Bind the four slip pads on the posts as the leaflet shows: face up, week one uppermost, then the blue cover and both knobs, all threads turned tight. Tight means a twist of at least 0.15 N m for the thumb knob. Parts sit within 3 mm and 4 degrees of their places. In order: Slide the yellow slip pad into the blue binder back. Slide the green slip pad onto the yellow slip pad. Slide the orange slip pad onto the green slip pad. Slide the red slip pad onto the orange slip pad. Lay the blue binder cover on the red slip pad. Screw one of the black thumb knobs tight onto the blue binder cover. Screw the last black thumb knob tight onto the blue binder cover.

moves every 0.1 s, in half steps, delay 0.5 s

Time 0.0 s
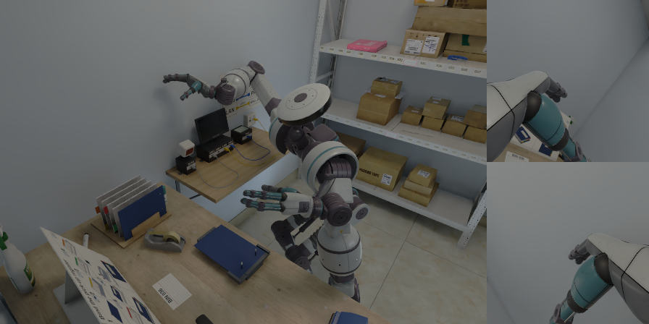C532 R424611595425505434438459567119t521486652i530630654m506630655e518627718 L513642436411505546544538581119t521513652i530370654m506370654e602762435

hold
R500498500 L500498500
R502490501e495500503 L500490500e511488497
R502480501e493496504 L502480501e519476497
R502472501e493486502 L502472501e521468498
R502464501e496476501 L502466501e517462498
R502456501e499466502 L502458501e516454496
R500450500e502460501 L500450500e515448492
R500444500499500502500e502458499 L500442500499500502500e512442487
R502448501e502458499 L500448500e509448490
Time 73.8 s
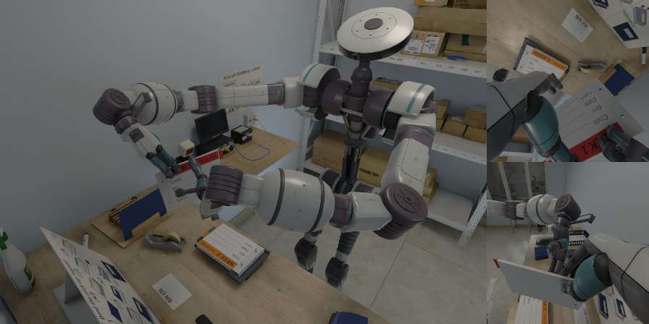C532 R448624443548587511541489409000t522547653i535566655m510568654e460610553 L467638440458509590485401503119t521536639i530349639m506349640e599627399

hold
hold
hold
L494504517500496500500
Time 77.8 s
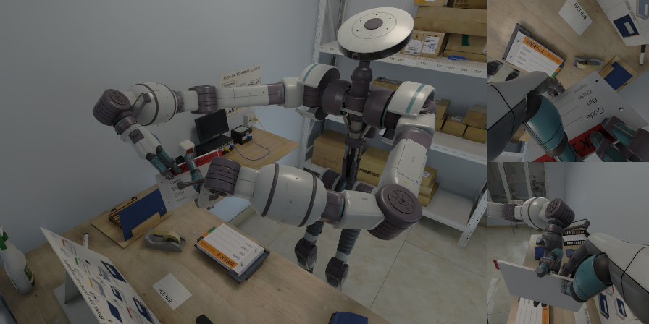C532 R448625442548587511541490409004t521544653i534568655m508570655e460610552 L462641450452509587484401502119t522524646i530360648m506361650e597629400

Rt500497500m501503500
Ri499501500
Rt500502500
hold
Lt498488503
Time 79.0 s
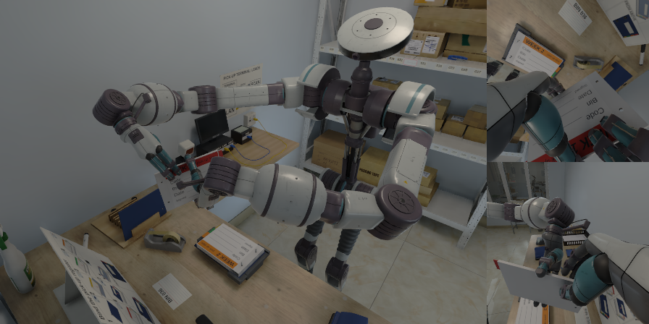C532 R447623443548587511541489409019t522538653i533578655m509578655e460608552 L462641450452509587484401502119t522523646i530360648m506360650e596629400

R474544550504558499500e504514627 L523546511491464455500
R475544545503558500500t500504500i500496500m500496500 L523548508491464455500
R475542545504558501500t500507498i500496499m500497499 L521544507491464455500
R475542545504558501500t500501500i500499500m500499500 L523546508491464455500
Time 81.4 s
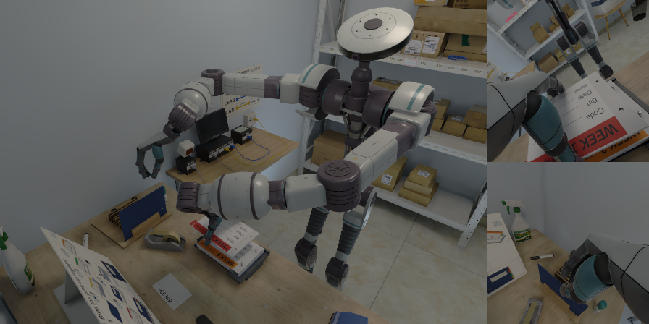C532 R413662491490593466406502535011t521542653i533573655m509574654e465611613 L484705456503600505435505424119t521523646i530360648m506360650e567627424

R501522501
hold
hold
hold
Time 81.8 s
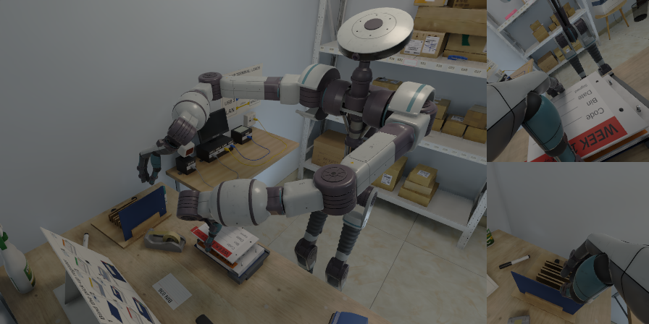C532 R409674496481594472419501558011t521542653i533573655m509574654e464615608 L484709456502600504435505425119t521523646i530360648m506360650e567629424

hold
hold
R500498500
R501498501
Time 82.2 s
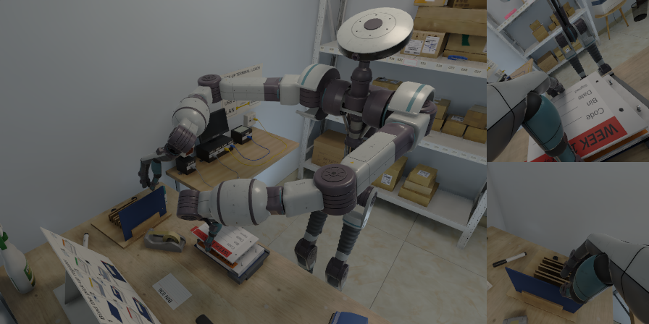C532 R409678496481594473419500559011t521542653i533573655m509574654e464616607 L484709456502600504434505425119t521523646i530360648m506360650e567629424

R501498501
hold
hold
R501520499501500501500 L507502487500498500500
R504538496504500504500 L514504477499498499500t500490503i499514505
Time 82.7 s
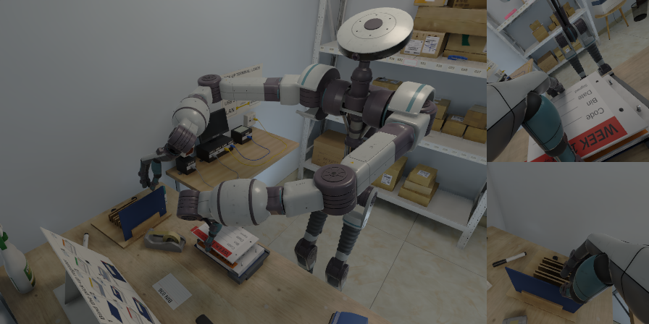C532 R409678496481595473419500559011t521542653i533573655m509574654e464616607 L484709456502600504434505425119t521523646i530360648m506360650e567629424

R504544496e497510489 L518506473
R501534496500500503500e499504493 L515504476
R500528500 L511504486
R501524501t500503500i500498500m500499500 L508508500
R500516503t500506500i500495500m500495500 L507512507
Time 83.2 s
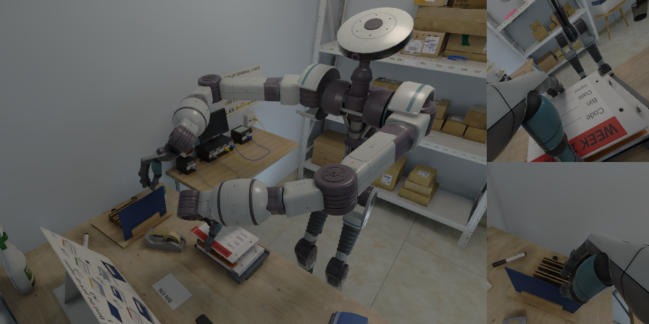C532 R410681496480595474419499559011t521542653i533573655m509574654e463617606 L485709455502600504435504424119t521523646i530360648m506360650e569629423

R500506500t500506500i500495500 L506512506
Rt500506500i500495500m500495500 L501508501
Rt500505500i500495500m500495500 L499506499
Rt500502500i500499500m500499500 L499504499t498490503i500514505
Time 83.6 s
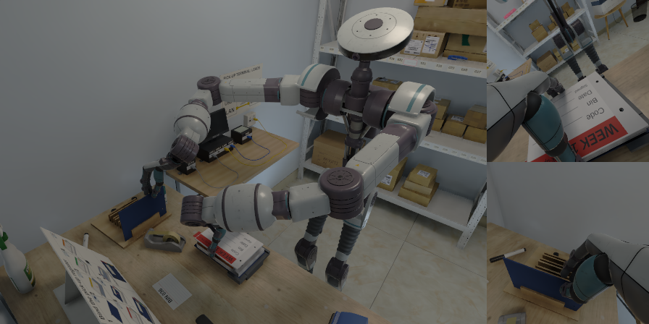C532 R410688496479594475419497559011t521543653i533573655m509574654e463618605 L489711451503600504435505424119t522524646i530360648m506360650e571629420

Rt502512495i499494497m499496497 L500504500
Rt503524490i498490495m499491495
Rt504531486i497485494m499487493 L500500500
Rt504529487
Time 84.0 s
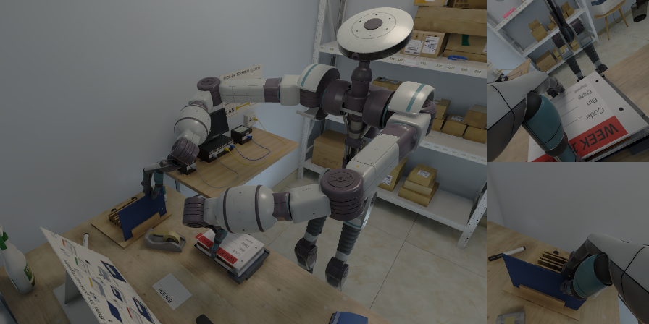C532 R410689496479594475419497559000t521548654i534568655m509568655e463619605 L489713451503600504435505424119t522524646i530360648m506360650e571630420

Rm498487493
R500496500 L500500500
R500476500i496485493 L500506500
R500450500 L500512500t500491503i500510504m500505501
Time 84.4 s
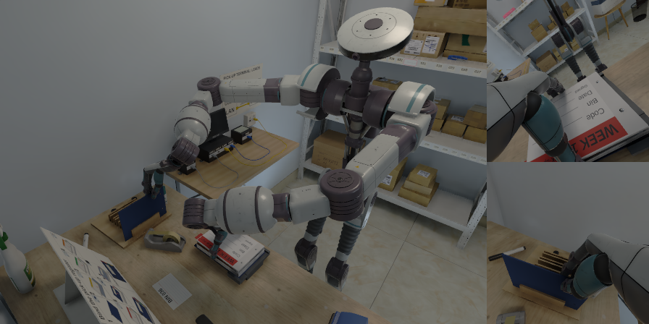C532 R410689496479594475419497559000t521550653i534568654m509568654e463619605 L489714452503600504435505424119t522524646i530360648m506360650e571631420

R501420499 Lt500497501i500503501m500502500
R503402497500498500500e500468508 L503502500t500501500i500500499m500499500
R507394493500486500500e503464517 Lt500501499i500500499
R513402484499472499500e506468525 L501496501t499501499i500499500m500499499
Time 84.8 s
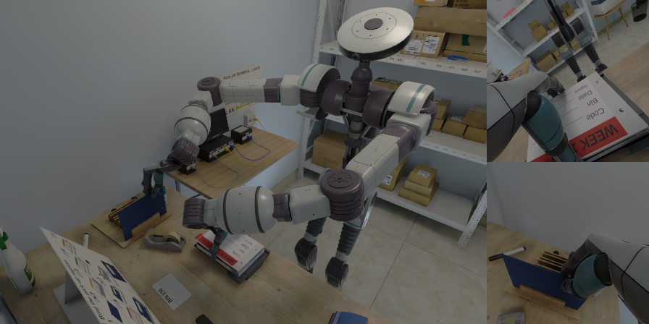C532 R410686496479594475419497559000t521550653i534567655m509567654e463618605 L489715451503600504435505424119t522524646i530360648m506360650e571631421

R518428473496458499500e510478535 L500472503t500501499i500499500
R522452466494448497500 L499442499t500503498i500497498m500497497
R522464463493442499500 L499414490501508510500t497507496i500494494m500493494
R525470460491440497500 L501408484504520521500t498510494i500491492m500490492
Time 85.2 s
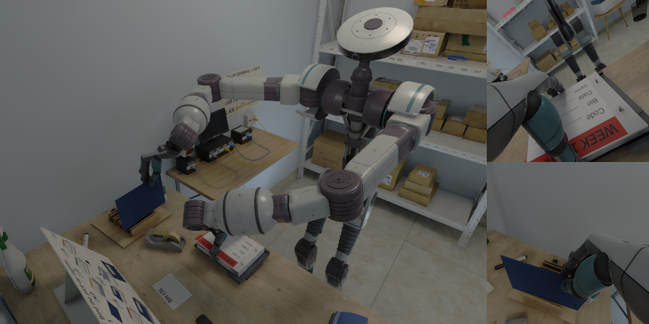C532 R411668495480594474417497555000t521550653i534567654m509568654e463612607 L489715451503600504435505424119t522525645i530358647m506359649e571632421

R528472460491442497500 L500414475507530532500t501507495i500492493m500491493
R527468459491442497500 L498430465510536541500t502502498
R524472459491440497500 L498442462512538545500t501501499m500498498
R522472457491440497500e504492510 L495442462510538544500m500500499
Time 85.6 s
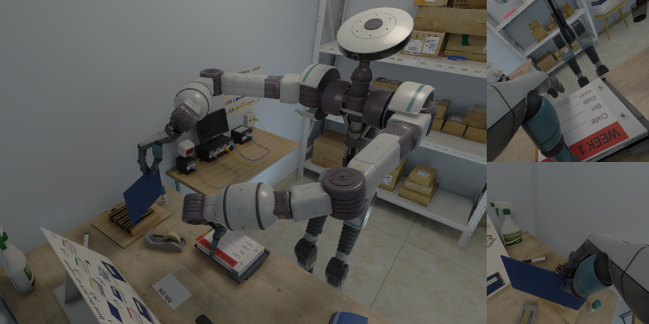C532 R416655487494594466401499517000t521550653i534567654m509568654e466609614 L489702450498600504432501427119t520531642i530354643m506354644e573626417

R522470457491442497500e500490500 L494442463510538544500
R525468457490442496500 L494442463510538544500
R525474457490440496500 L497446463510538544500
R524470456491440497500 L493442462510538547500
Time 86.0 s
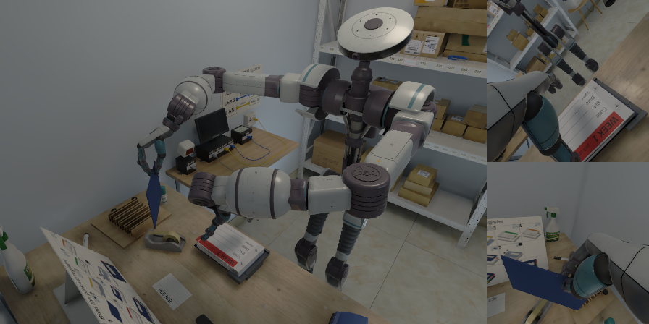C532 R423649478511592463404501474000t521550653i534567654m509568654e467608619 L487687444470594515417482447119t521537638i530347638m506347639e584617406

R524470456491442497500 L491444460510540547500
R525472455493442496500 L493446462510540544500
R525474455493442496500 L491446463510538544500
R525472452493440496500e478506420 L488444461510538547500
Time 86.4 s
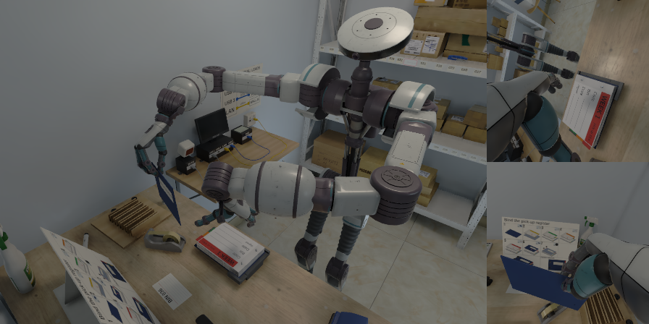C532 R428644471526591466420500440000t521550653i534567654m509568654e466607616 L486675438450581530415460467119t521537637i530347637m506347638e597615398

R526472453493440496500e479504410 L488446460510538547500
R528470452493440496500 L488446461510538547500
R528470452494442497500 L487444462510538547500
R528474452496442496500 L487448462512538545500
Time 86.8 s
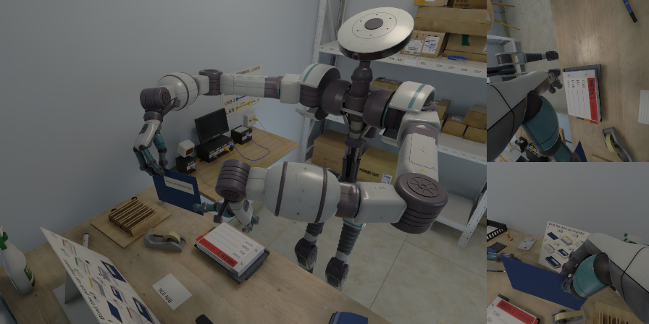C532 R434637462539589477453498412000t521550653i534567654m509568654e462609604 L483662430439560552426435487119t521537637i530347637m506347638e607617393

R529474453496442496500 L484448465512538545500
R528474455496444496500e502488376 L480448475510536544500
R522480463497452497500 L470462513507528535500
R518484473499464499500 L462480553506520525500
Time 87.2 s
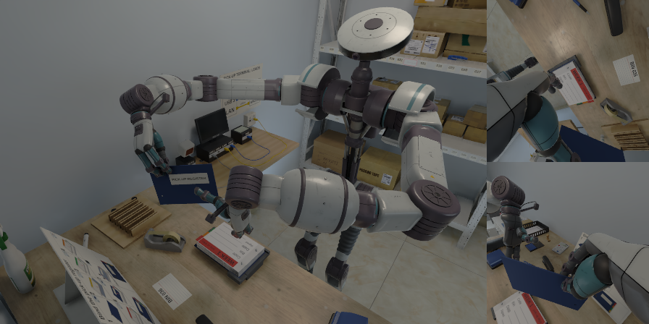C532 R442630452548588494499493400000t521550653i534567654m509568654e459610584 L481648422442531575454411501119t521537637i530347637m506347638e612621391

R510494487 L458494577
R501496499501494499500 L460502584501502504500
R499498504 L467504577
L476506558
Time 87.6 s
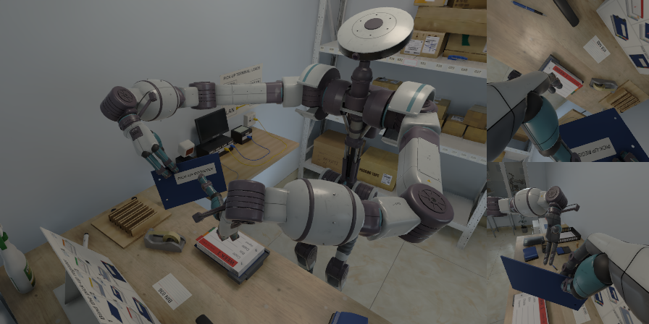C532 R446625444549587507533489406000t521550653i534567654m509568654e459608560 L477638419455513588479402504119t521537637i530347637m506347638e607624394

L489504531
hold
hold
hold
